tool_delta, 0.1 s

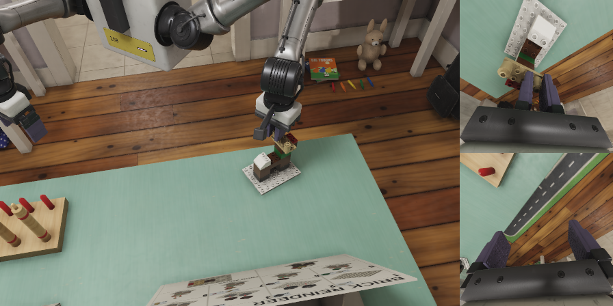R -521 610 590, 0 100 0, -85 0 52, 94. L 83 675 604, -1 100 1, -78 -1 62, 14. Base. Camera 805, -4 78 62, 100 5 0

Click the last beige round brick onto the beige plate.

L500500502500500500486 B500500500
